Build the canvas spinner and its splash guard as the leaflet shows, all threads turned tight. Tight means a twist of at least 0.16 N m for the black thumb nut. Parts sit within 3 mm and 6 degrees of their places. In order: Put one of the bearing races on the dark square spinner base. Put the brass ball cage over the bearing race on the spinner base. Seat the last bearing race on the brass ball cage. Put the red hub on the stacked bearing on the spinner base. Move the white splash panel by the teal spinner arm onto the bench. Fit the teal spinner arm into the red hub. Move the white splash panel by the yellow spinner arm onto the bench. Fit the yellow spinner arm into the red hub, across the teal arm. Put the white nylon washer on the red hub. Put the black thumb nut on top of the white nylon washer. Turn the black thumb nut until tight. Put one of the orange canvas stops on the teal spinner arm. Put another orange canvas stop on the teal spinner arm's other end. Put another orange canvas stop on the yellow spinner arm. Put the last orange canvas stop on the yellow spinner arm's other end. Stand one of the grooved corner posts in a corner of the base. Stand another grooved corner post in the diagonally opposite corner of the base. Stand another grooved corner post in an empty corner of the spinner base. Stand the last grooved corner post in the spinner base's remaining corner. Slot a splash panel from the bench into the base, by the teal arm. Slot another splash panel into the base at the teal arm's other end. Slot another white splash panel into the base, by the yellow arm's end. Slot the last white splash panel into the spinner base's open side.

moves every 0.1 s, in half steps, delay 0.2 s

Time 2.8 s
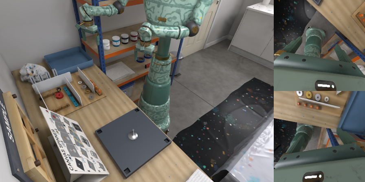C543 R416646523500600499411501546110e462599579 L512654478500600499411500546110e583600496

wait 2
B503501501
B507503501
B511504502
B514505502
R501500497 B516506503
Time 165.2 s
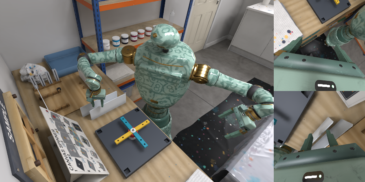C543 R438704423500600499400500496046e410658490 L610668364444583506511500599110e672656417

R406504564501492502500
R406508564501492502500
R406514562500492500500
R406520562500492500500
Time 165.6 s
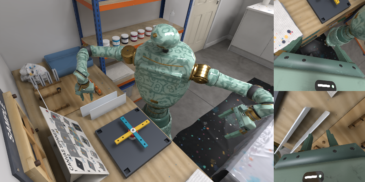C543 R418705437500600500400500491046e411652509 L610668365444583506511500599110e672656417

R409522562500494500500
R409520562501494502500
R408520563501492502500
R406520562500492500500
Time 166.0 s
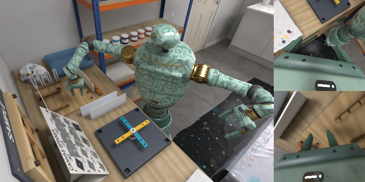C543 R398709450501600500401501486046e415645520 L610668365444583506511500599110e672656417

R408522561500492500500
R408522561501492502500
R409522562501492502500
R410520559498494501500
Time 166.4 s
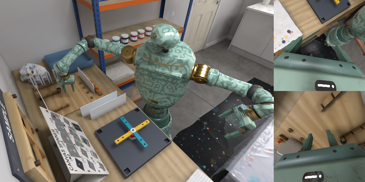C543 R378713464501600500402501480046e416643523 L610668365444583506511500599110e672656417

R415520556498494501500
R425518549501494502500
R438516540501494502500
R454512529
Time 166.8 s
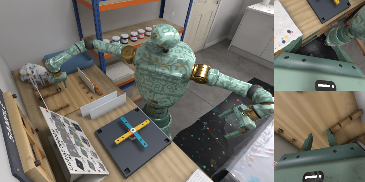C543 R358718477501600499403500476046e414646519 L610668365444583506511500599110e672656417

R468508520500498500500
R484504509
R496502501
hold
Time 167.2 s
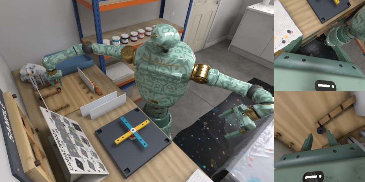C543 R348720484501600500404500473046e412651513 L610668365444583506511500599110e672656417

hold
hold
hold
R499500498
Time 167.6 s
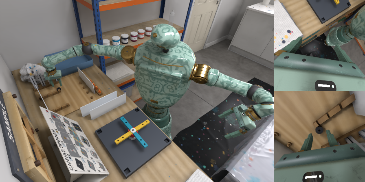C543 R347721484500600500404500473046e412652512 L610668365444583506511500599110e672656417

hold
hold
hold
R500508500
R502518499
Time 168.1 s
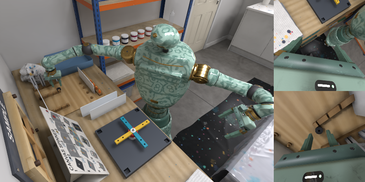C543 R347721484500600500404500473046e412652512 L610668365444583506511500599110e672656417

R502528499
R503530501
R503530501
R500526500
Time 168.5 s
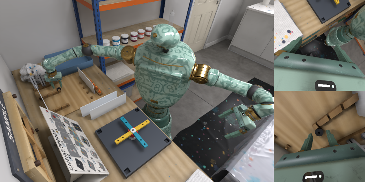C543 R347726484500600500404500473046e412654511 L610668365444583506511500599110e672656417

R500520500
R500514500
R501508502
hold
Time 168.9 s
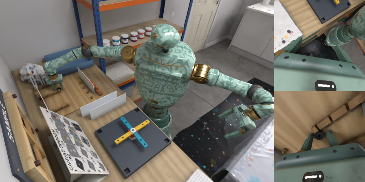C543 R347730484500600500404500473046e412656510 L610668365444583506511500599110e672656417

hold
R500498500
R500498500500500500477
hold
hold
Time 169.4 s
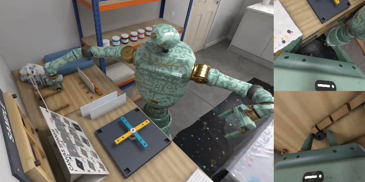C543 R347731484500600500404500473046e412656509 L610668365444583506511500599110e672656417

R500500500
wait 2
R500490500
R500476500
R502458499
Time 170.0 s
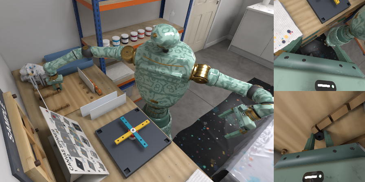C543 R347731484500600500404500473031e412656509 L610668365444583506511500599110e672656417

R508448494500496500500
R531452481500486500500
R556460464500476500500
R573470455500468500500
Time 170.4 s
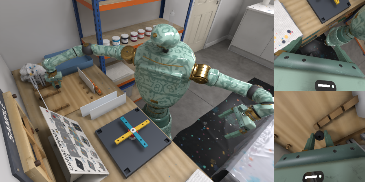C543 R350721482500600500405500468031e413651514 L610668365444583506511500599110e672656417

R583476448499464498500
R585480444499462498500e508486526
R585482444501462497500
R585480444501462497500
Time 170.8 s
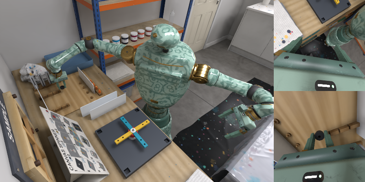C543 R364716473499600500414499449031e415645521 L610668365444583506511500599110e672656417

R587482443501462497500
R587482443499462498500
R587482443499462498500
R587480443499462498500
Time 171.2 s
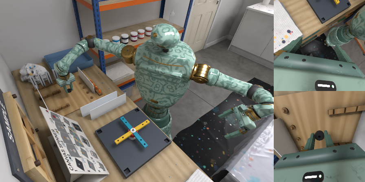C543 R384711459499600500434500424031e416644523 L610668365444583506511500599110e672656417

R587480443501462497500
R585480444501462497500
R584482442499462498500
R585482444500462500500
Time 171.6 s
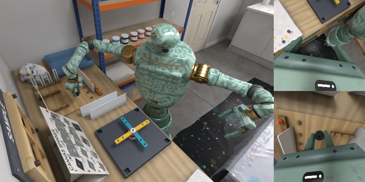C543 R401707448500600500455500411031e414645520 L610668365444583506511500599110e672656417

R585482444500462500500
R582486443499462498500
R584492445499464498500
R584496445500464500500
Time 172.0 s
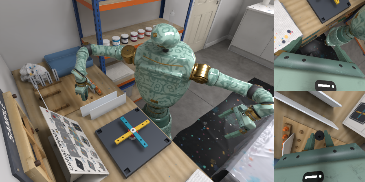C543 R419704436500600500482500402031e411651509 L610668365444583506511500599110e672656417

R585498444500462500500
R585498444499462498500e504522410
R585498444499462498500
R584498445500462500500
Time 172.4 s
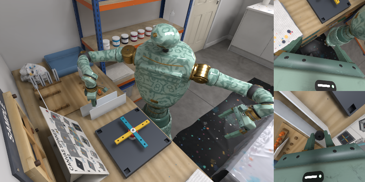C543 R437703424500600500510500401031e410658492 L610668365444583506511500599110e672656417

R585498444500464500500
R585498444499464498500
R585496444499462498500
R585496447499462498500
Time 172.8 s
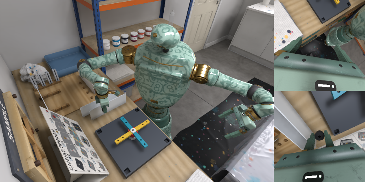C543 R455703411499600501537501407031e413662471 L610668365444583506511500599110e672656417

R585498447499464498500
R585498444499464498500
R585498444500462500500e564514420
R582498446500464500500e568516426
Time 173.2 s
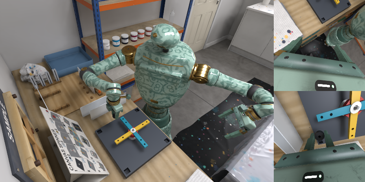C543 R475702398500600501564501423031e425664447 L610668365444583506511500599110e672656417

R577498450497466499500
R567498456497470499500
R556498462499474498500
R543498471499480498500
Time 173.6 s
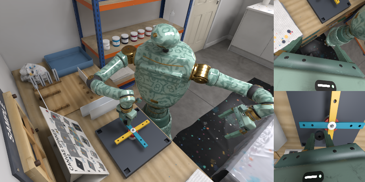C543 R490702388500600501580501440031e437666435 L610668364444583506511500599110e672656417

R530498480499488498500
R513500491497494499500
R504500499
R499500503500500500500
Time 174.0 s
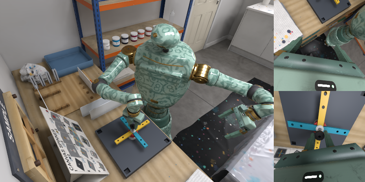C543 R499702382500600501587500451031e446666428 L610668364444583506511500599110e672656417

R498498501
hold
hold
hold
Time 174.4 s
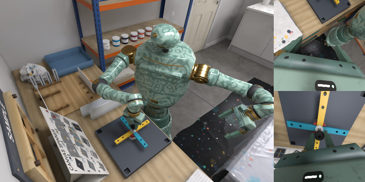C543 R499702382500600500587500451031e446667428 L610668364444583506511500599110e672656417

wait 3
R499506503
R499514503
R499518503
R501518502
R502516503
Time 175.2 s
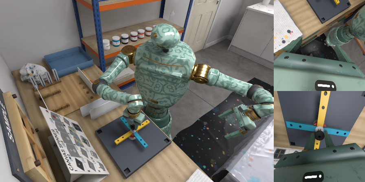C543 R499704382500600500587500451031e446668428 L610668365444583506511500599110e672656417

R503514505e505518504
R503510505
R501506502
hold
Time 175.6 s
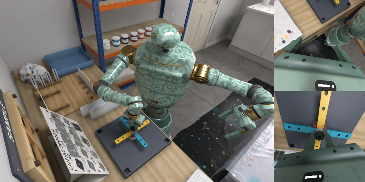C543 R499707383500600500587500451031e447671429 L610668364444583506511500599110e672656417

hold
R501500502
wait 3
R500500500
R500502500500508500500
R501502502500546500500
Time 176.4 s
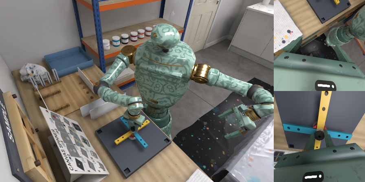C543 R499708383500600500587500451031e447672429 L610668364444583506511500599110e672656417

R501500502500586500500
R501498502500606500500e488470496
R501498502500610500500
R499498503500608500500
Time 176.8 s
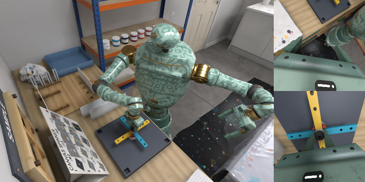C543 R499709383500600500550500414031e445668429 L610668364444583506511500599110e672656417

R499498503500604500500
R501498504500580500500e494478499
R501498504500554500500
R499498506501540502500
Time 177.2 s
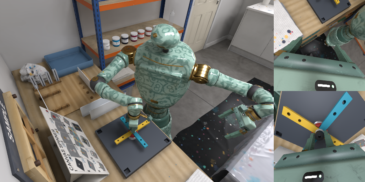C543 R499709382500600500481500402031e444661428 L610668364444583506511500599110e672656417

R499498506501536502500
R499498506500536500500
R500498507500540500500
R500498507501566502500
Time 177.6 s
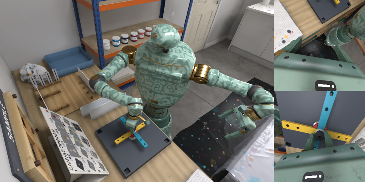C543 R499709382500600500456500410031e444659428 L610668364444583506511500599110e672656417

R500498507501594502500e499474498
R500498507501606502500
R501498509501608502500
R501498509501610502500
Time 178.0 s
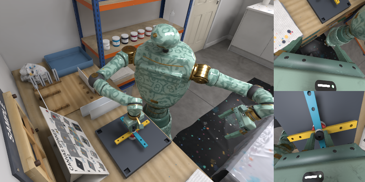C543 R499709382500600500410500455031e443654428 L610668364444583506511500599110e672656417

R502498511503606501500
R504498509503580501500
R504498509503552501500
R504498509503538501500
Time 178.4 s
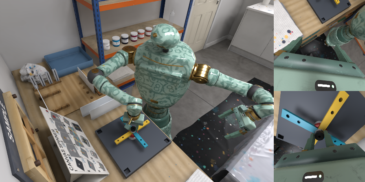C543 R499709382500600500404500527031e443646428 L610668364444583507511500599110e672656417

R504498509503536501500
R504498509503536501500e502494499
R504498509503540501500
R507498510503566501500
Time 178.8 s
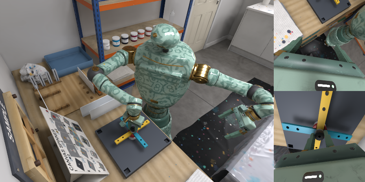C543 R499709382500600500415500553031e443644427 L610668364444583507511500599110e672656417

R507498510503586501500
R507498510503560501500
R506498508503522501500
hold
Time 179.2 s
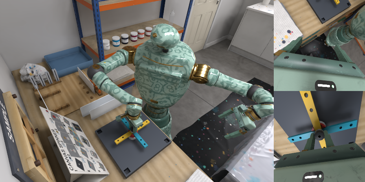C543 R498709382500600500448500585031e444640427 L610668364444583506511500599110e672656417

hold
R505500507502498499511
R502500503502492499500
R501500504503454501500
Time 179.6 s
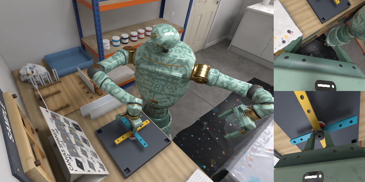C543 R498709382499600500452500588031e444639427 L610668364444583506511500599110e672656417

R498498501503416501500
R498500501502398499500
R500498500501394497500e494540502
R500498500500394500500
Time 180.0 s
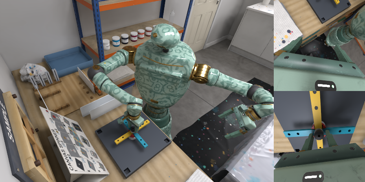C543 R499709383500600501420499561042e444642427 L610668365444583506511500599110e672656417

R500500500500394500500
R501500502500394500500
R500500500500396500500
R500500500500396500500e501536502
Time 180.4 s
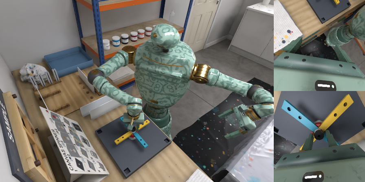C543 R499709382500600501401500486042e443649428 L610668364444583506511500599110e672656417

R500500500500394500500
R500500500500394500500
R501498502500394500500
R501500502500394500500e507536503
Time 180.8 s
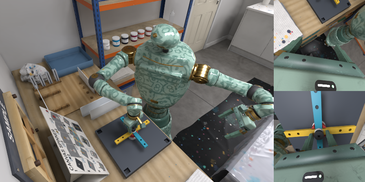C543 R499709382500600501440500420042e443657428 L610668364444583506511500599110e672656417

R500500500500396500500
R498500501500396500500
R498498501500394500500
R500498500500394500500e512536504
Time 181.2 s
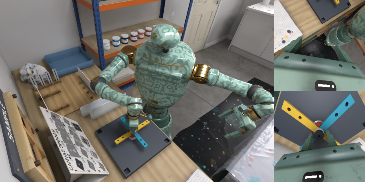C543 R499709382500600500513501401042e444664428 L610668364444583506511500599110e672656417

R501500502500396500500
R501500502500394500500
R500500500500394500500
R500500500500394500500
